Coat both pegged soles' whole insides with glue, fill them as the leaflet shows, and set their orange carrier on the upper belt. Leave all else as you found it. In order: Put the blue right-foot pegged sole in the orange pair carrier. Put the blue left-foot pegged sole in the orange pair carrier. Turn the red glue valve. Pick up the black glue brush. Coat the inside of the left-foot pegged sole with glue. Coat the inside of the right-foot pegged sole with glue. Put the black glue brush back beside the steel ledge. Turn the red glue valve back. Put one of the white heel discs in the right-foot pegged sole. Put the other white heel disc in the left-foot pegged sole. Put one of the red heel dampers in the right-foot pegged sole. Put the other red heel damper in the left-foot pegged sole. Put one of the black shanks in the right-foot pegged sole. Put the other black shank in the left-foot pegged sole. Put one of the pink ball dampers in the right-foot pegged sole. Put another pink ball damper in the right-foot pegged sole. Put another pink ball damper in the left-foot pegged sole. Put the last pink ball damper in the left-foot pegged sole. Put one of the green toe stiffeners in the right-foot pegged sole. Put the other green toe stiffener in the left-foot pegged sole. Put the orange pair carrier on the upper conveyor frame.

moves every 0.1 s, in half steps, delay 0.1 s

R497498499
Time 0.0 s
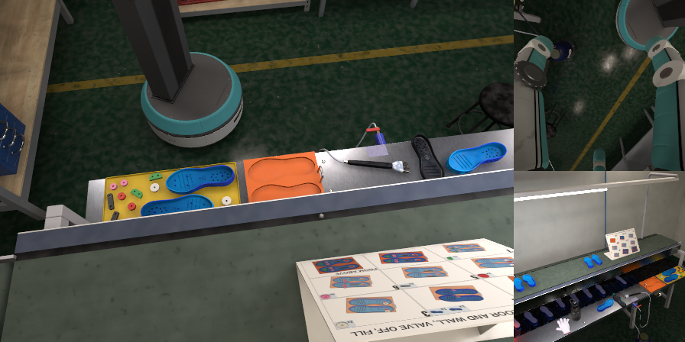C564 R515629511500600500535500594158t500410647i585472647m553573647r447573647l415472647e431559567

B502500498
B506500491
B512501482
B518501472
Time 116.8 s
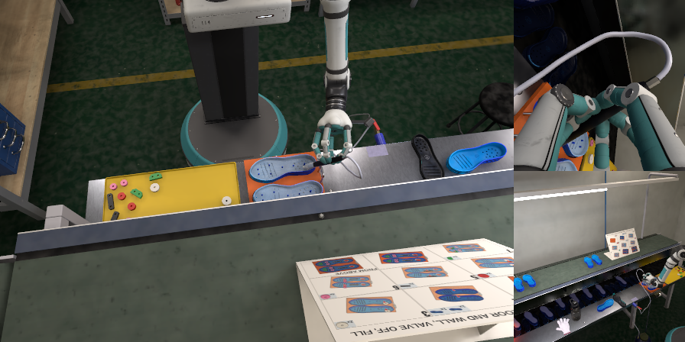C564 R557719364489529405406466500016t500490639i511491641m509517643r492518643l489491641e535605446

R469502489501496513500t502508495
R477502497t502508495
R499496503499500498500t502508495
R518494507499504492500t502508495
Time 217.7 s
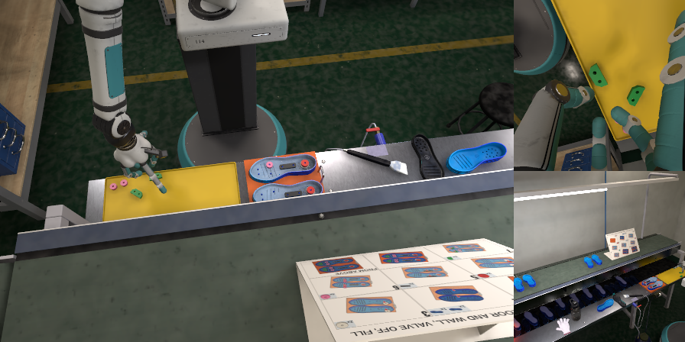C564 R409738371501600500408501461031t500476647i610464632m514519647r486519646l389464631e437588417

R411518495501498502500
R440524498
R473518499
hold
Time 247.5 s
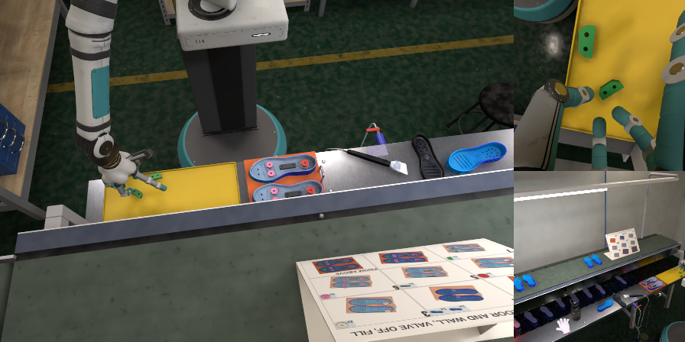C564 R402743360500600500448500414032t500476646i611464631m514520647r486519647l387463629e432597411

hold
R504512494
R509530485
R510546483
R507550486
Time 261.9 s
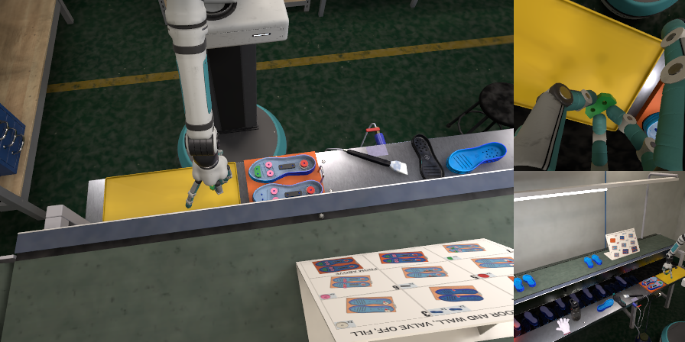C564 R475738355499600500593501464019t500481646i599468640m510514647r490514646l403469641e473588408

R617500477499446498500
R618504475499446498500
R612512477499448498500
R584524483499462498500m499497498r500496498
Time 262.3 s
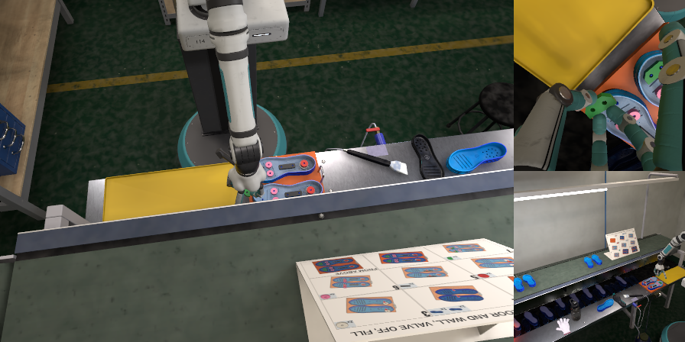C564 R501740350499600500600501504019t500481646i598468640m510514647r490514646l403469641e487593406

R551532491499478498500
R523522497499490498500
hold
hold
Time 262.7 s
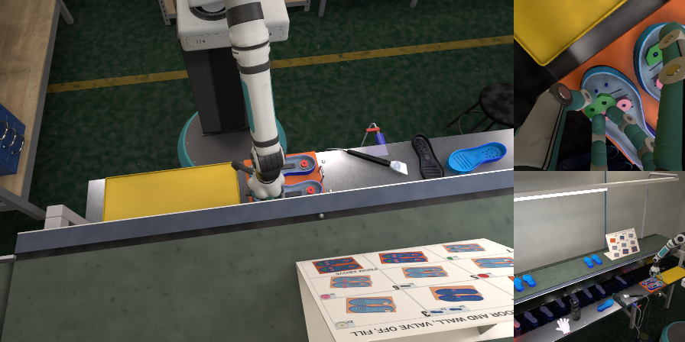C564 R508744349500600500599500515019t500481646i598468641m510513646r489513646l403469641e492597404

hold
hold
hold
R496498502t500504498m501497499r501498499
R494496501
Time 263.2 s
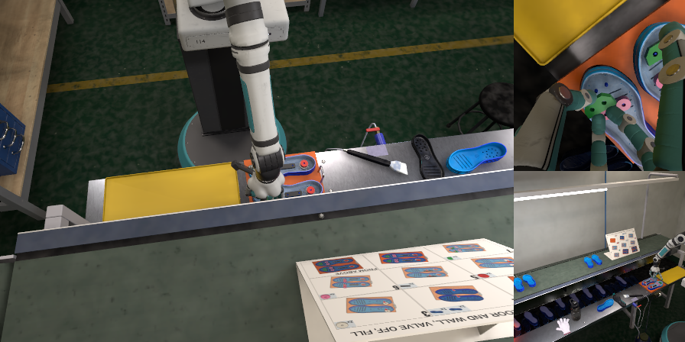C564 R508744349500600500599500515019t500481646i598468641m510513646r489513646l403469641e491597404

hold
hold
hold
R494510511
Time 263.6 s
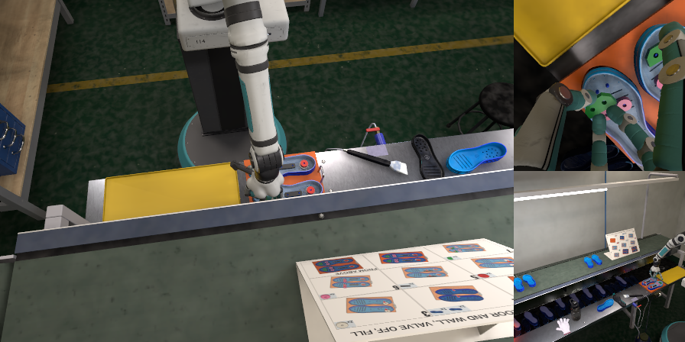C564 R508744349500600500599500514019t500481646i598468641m511513646r490513646l403469641e491597404

R490518517500502500500
R492518512
R495514504
R497512503
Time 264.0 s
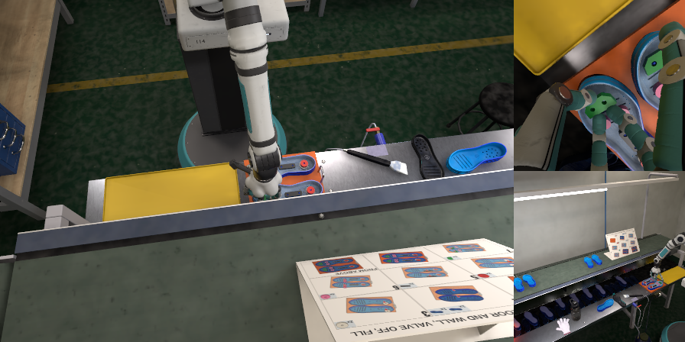C564 R507748351500600500599500514019t500481646i598468641m511513646r490513646l403469641e491599403

R498510501
R500506500
R498504501
Rm499498499r499497499
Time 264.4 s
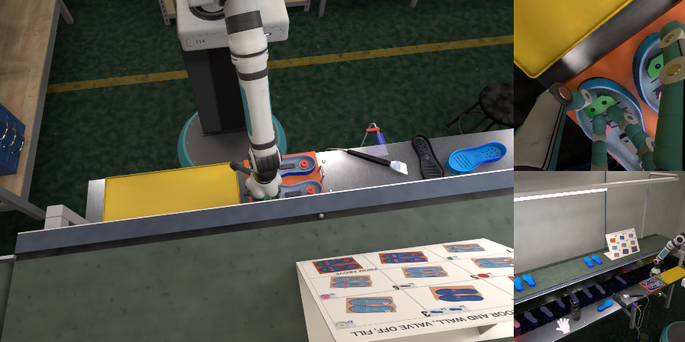C564 R507750351500600500599500514019t500481646i599467640m511513646r490514646l403469641e491600402

hold
hold
R498502501t500502499m500499499r500498499
Rt500499500i500500501m501500500r501500500
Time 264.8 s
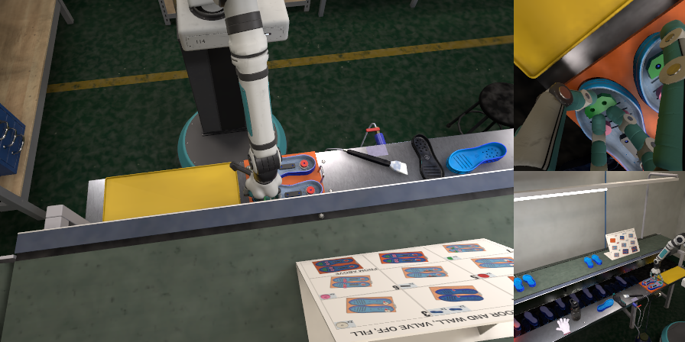C564 R507750351500600500599500514019t500481646i599467640m510514646r489514646l403469641e491600402

Ri499500500r500501500
R497502503i499500500m501500500
Rt500498500i501500499m501501500r499501500
Ri499500501r499501500
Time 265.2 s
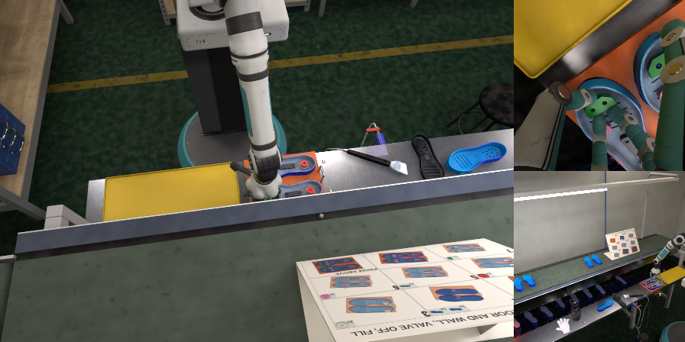C564 R507750351500600500599500513021t500481645i600467639m511515646r489515646l403469641e492601402

R497498503t500496501i499501501m501501500r499501500
R497490503m501501500
R496478502t500492501i501500500m504505500r497504500l497499498
R496464502t500491501i507498495r496505500l491497494
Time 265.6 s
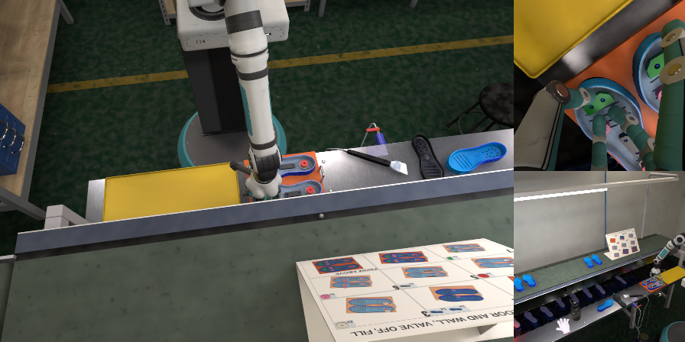C564 R506748351500600500599500514027t500477646i600467639m513517646r488516646l402469640e491599403

R493446503500492500500t500495501i509497493l490496493
R490436507500484500500t500501501i504499496m501502501l491497493
R487434506500480500500i505499496l493498494
R487438506502476499500t500502500i503499497l495498496
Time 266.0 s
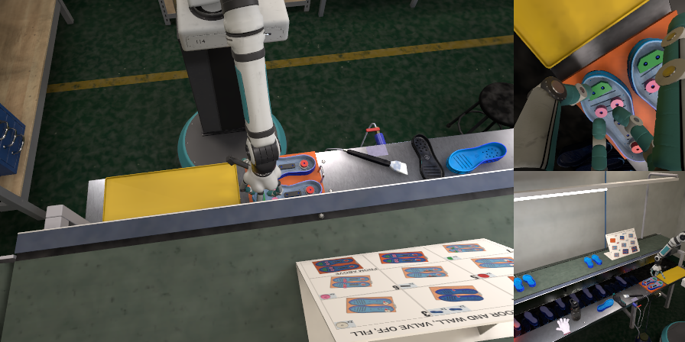C564 R505736352500600500597500523036t500473647i605466636m515520647r485521646l391465632e489590409

R487446506502476499500i504499496l496499497
R488456507500480500500i505498495
R493474503i505498495
R496490502500496500500
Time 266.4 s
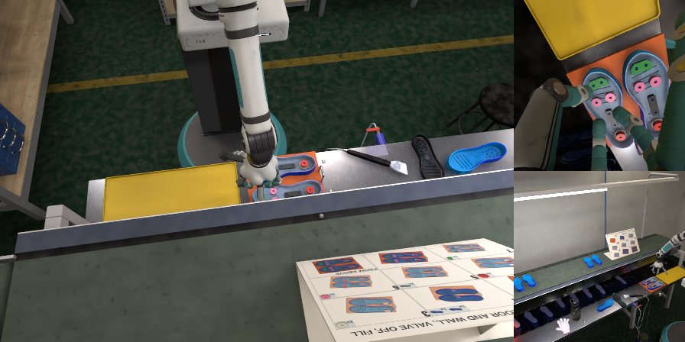C564 R503727352500600500593500536035t500474647i610464631m515521647r485521646l387464629e487585413

hold
hold
R524500509500504504500t500501500r501500501
R549504518499508512500
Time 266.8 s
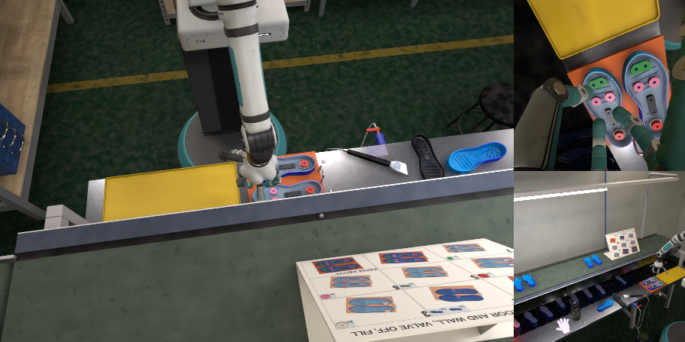C564 R503727352500600500593500537035t500474647i612463629m515521647r485521646l387464629e486584414

R575506526497510519500
R589508529496512521500r500499500
R595510533496514521500
R595510533495514519500
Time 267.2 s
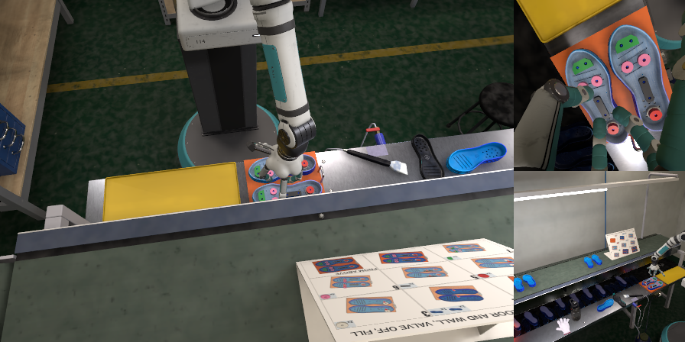C564 R523729359484599498595516527034t500475647i612463629m515521647r485520647l387464629e502588416

R593510533494512520500
R592510532494512522500
R594512531494514522500
R591516528494512520500
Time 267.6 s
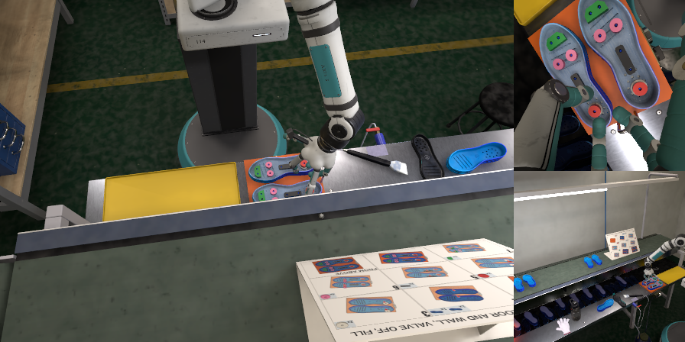C564 R540731364469595497593531519034t500475647i612463629m515521647r485520647l387464629e514594419

R575522522494510516500
R555522515495508513500
R527514508
R508504503
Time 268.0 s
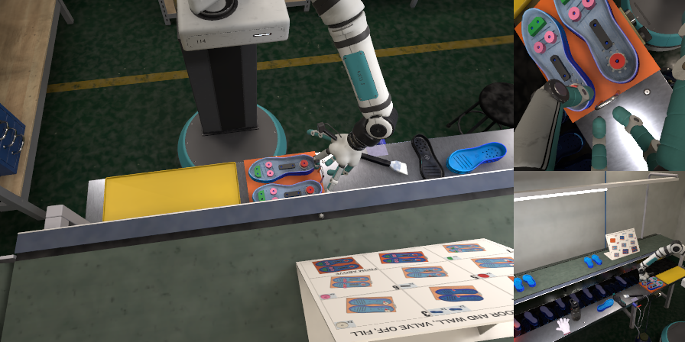C564 R556736368457590495590543511034t500475647i612463629m515521647r485520647l387464629e528607421

hold
hold
R499520503
R499546503
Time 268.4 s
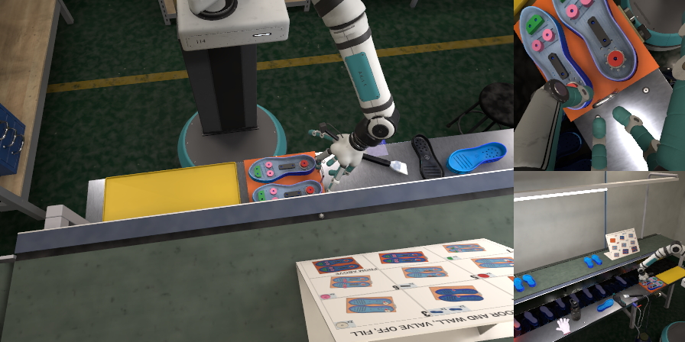C564 R556737368458591495590542511034t500475647i612463629m515521647r485520647l387464629e529608420

R499566503500498500500
R499570503
R497554503
R497532503499498498500
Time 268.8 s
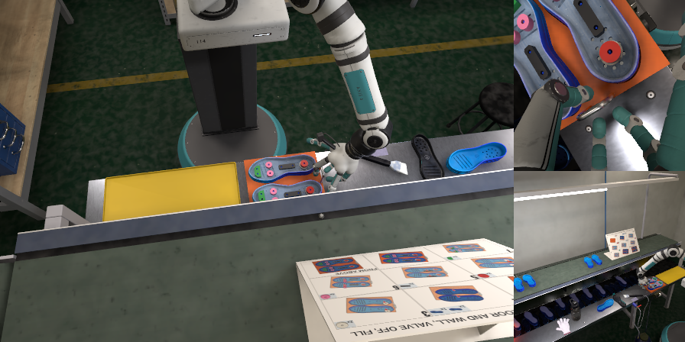C564 R556752369458590495590543512034t500475647i612463629m515521647r485520647l387464629e532618418

R498512501
hold
hold
Rt500502500m498499500r502498500
Rt500505500m496496500r503496500
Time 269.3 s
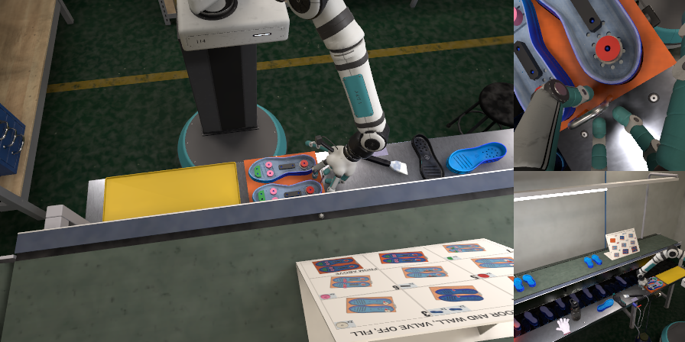C564 R556753369458591495590542512033t500476647i612463629m515520647r486519647l387464629e532619418

Rt500505500r504496500
Rt500505500m497495500r504495500
Rt500505500m497495500r504495500
Rt500505500m497495500r503495500
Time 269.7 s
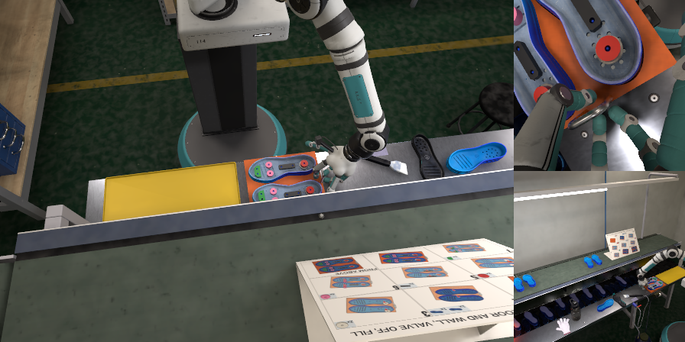C564 R556753369458591495590542512019t500482647i612463629m511515647r490514647l387464629e532619418

Rt500505500m496495500r504495500
Rt500506499m496495499r504495499
Rt500506499m496495499r504495499
Rt500505500m496495500r504494501
